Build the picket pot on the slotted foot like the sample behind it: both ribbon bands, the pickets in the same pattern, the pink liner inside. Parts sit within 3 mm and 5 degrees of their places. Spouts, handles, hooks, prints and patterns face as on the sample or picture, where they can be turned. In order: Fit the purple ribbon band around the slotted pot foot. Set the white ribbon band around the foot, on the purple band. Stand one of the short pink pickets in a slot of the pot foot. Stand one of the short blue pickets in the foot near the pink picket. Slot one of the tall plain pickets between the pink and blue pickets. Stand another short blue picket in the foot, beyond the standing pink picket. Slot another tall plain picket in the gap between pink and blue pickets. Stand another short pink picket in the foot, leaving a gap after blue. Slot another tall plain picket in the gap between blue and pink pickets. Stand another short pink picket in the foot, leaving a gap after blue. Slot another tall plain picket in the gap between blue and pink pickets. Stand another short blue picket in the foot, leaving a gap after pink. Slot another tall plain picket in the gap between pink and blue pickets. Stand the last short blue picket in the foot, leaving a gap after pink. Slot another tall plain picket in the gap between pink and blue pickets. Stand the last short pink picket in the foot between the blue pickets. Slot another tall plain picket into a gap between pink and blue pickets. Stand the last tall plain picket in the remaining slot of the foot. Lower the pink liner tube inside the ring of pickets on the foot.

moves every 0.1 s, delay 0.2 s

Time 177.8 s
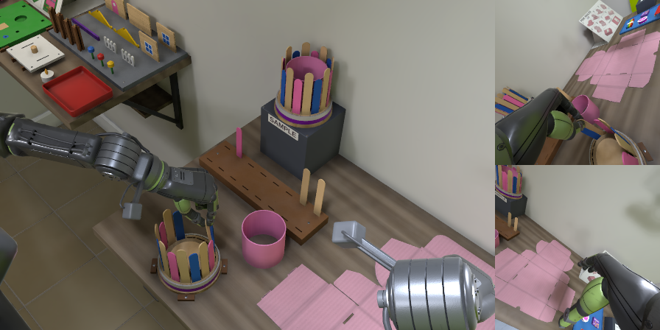C547 R554654329500600500571500571096t515488623i521606624m504606625r487607622l472604602e539649249 L479714411518598501402518488000t515460624i517448626m507455562r490457556l478459551e373671428

L500501500
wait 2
L500502499
L500504499
L499505500
L499504500
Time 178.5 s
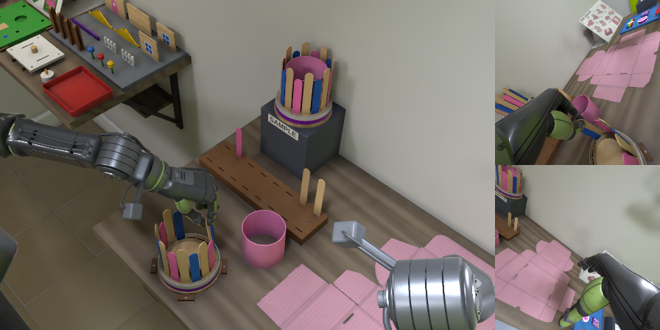C547 R554654329500600500571500571096t515488623i521606624m504606625r487607622l472604602e539649249 L479714411518598501402518488000t515460624i517448626m507455562r490457556l478459551e374672428

hold
hold
hold
L505502499500500505500
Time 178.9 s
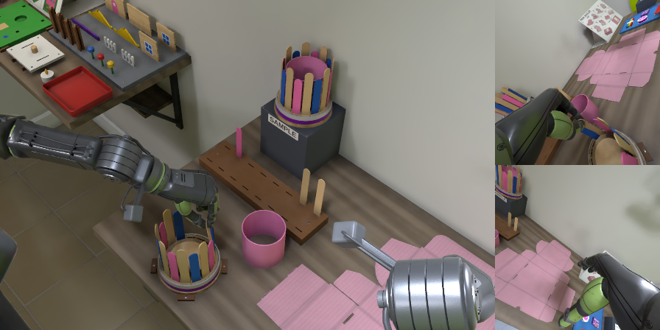C547 R554654329500600500571500571096t515488623i521606624m504606625r487607622l472604602e539649249 L479715411518598501402518488000t515460624i517448626m507455562r490457556l478459551e373672428

L510503499501499509500
L508506499501499507500
L503509499
L499512500
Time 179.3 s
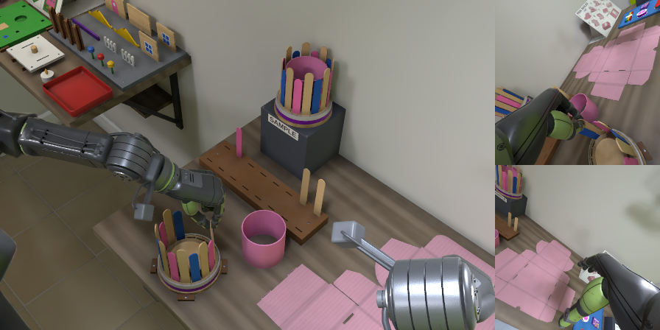C547 R554654329500600500571500571096t515488623i521606624m504606625r487607622l472604602e539649249 L482715411510599502401510488000t515460624i517448626m507455562r490457556l478459551e379672429

L498513500
L498511500
L499509500
hold
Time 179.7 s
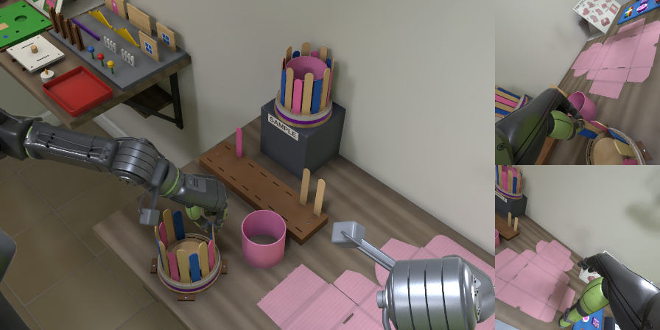C547 R554654329500600500571500571096t515488623i521606624m504606625r487607622l472604602e539649249 L482719411509600502401509487000t515460624i517448626m507455562r490457556l478459551e381673429

hold
L498504500
hold
Lt502493497i501507497
Lt500498499i500502499
Lt500501500i500499500
Lt500503500i500497500
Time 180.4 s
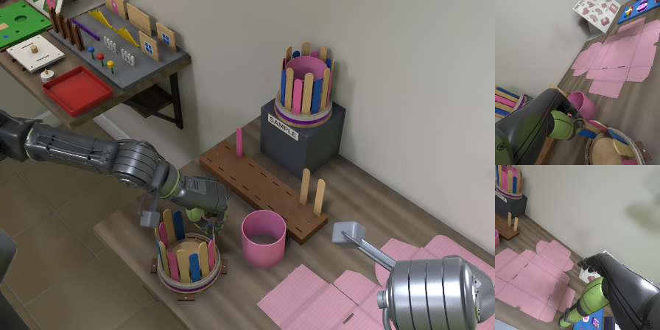C547 R554654329500600500571500571096t515488623i521606624m504606625r487607622l472604602e539649249 L482720411509600502401509487000t515460624i517448626m507455562r490457556l478459551e380674429

Lt500505500i500495500
Lt501510500i499489499m500501505r500502503l500501501
Lt500507500i498491500m500501504r500503504l501502505
Li499495500m500501508r500502506l500501504
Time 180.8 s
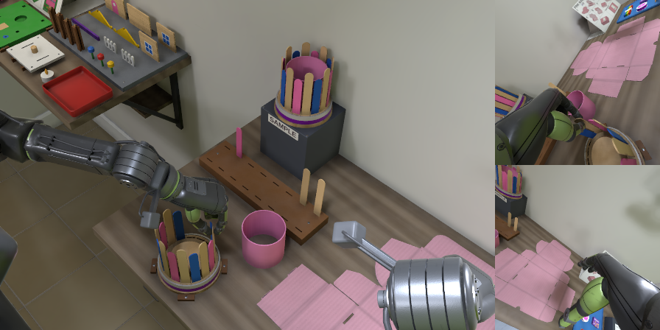C547 R554654329500600500571500571096t515488623i521606624m504606625r487607622l472604602e539649249 L482721411509600502401509487000t515464624i517444625m507455563r490457556l478459551e380674429

Lm500500505l500501503
Ll500500502
L499498500m500500502r500500502
L499489500m499500502r500500502l501500502
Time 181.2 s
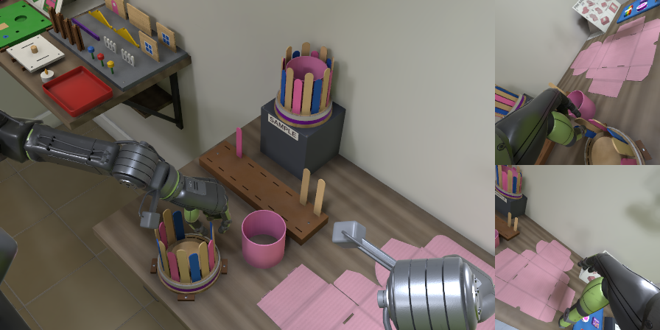C547 R554654329500600500571500571096t515488623i521606624m504606625r487607622l472604602e539649249 L482721411509600502401509487008t515470624i515437625m507456570r490460562l478460556e380674429

L500480502m499500502r500500502
L502475514500497500500m500500502r500500502l500500502
L504476529500493500500m500500502r500500502l500500502e501483504
L507486546500488500500
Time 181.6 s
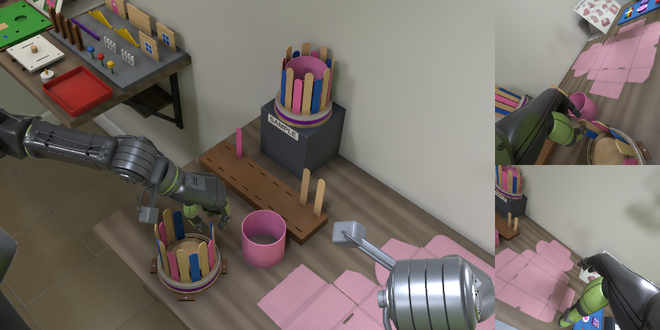C547 R554654329500600500571500571096t515488623i521606624m504606625r487607622l472604602e539649249 L482715412509600502401509487008t515470624i516437625m506456573r490460564l479461558e380671429

L509499557500484500500
L510506561500482499500
L509506562501481499500
L510506562501481500500
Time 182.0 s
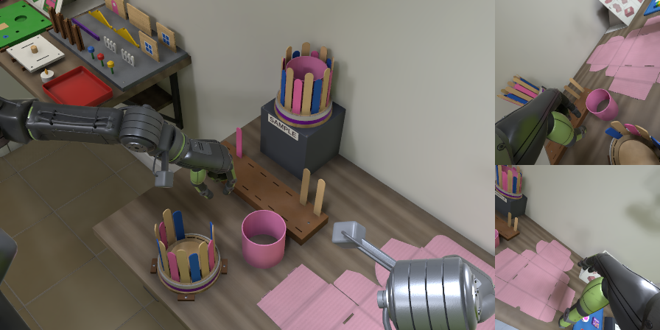C547 R554654329500600500571500571096t515488623i521606624m504606625r487607622l472604602e539649249 L485710429508600503405509471008t515470624i516437625m506457574r490460566l478461560e382668430

L510506562501481500500
L510506562501481499500
L510506561501481499500e531497498
L510507558501482500500
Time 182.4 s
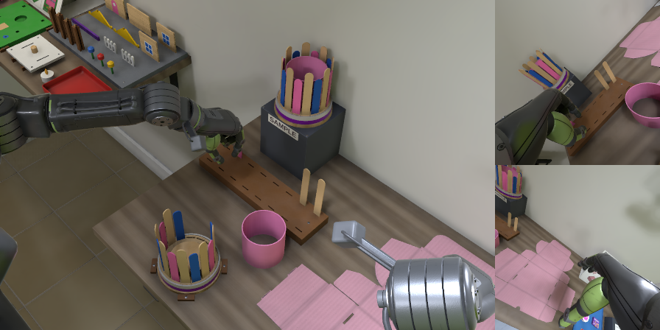C547 R554654329500600500571500571096t515488623i521606624m504606625r487607622l472604602e539649249 L489713456507600505416509446008t515470624i516437625m506457574r490460566l478461560e389669430

L509507553502484500500
L506513536502489499500
L503516518502494499500
L500512506501498500500
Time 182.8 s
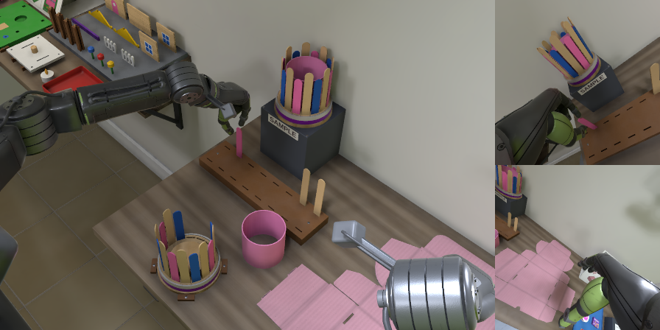C547 R554654329500600500571500571096t515488623i521606624m504606625r487607622l472604602e539649249 L493716484505600508434509425008t515470624i516437625m506457574r490460566l478461560e406668428

hold
hold
L500501499
hold
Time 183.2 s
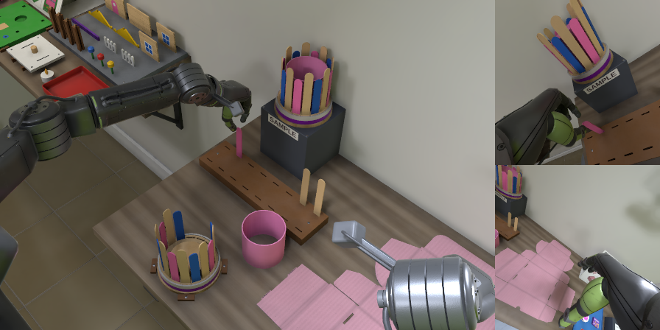C547 R554654329500600500571500571096t515488623i521606624m504606625r487607622l472604602e539649249 L493720486505599508437510423008t515470624i516437625m506457574r490460566l478461560e408670427

hold
hold
L499506499t500496500i500504500
L499512498
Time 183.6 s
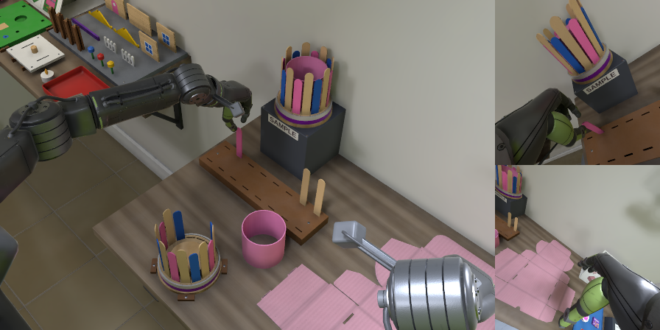C547 R554654329500600500571500571096t515488623i521606624m504606625r487607622l472604602e539649249 L493720486505599509437510423008t515470624i516437625m506457574r490460566l478461560e408670427

L499515498i500505500
L499512499t500496500i500505500
L499508500i501505500
Lt500497500i501505500
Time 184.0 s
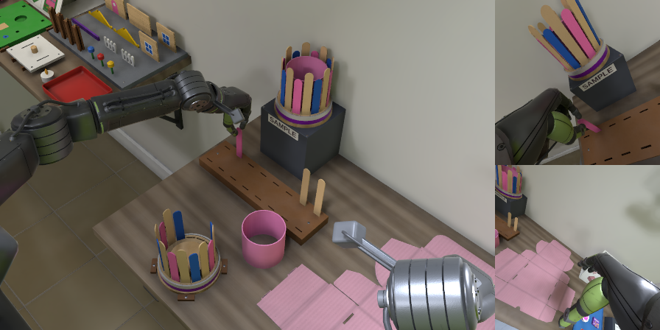C547 R554654329500600500571500571096t515488623i521606624m504606625r487607622l472604602e539649249 L493725486505599509437510423001t515466624i516442626m506457574r490460566l478461560e408672426

Lt500496500i501505500
L500501499i500504500
Lt500496500
Lt500499500i500504499
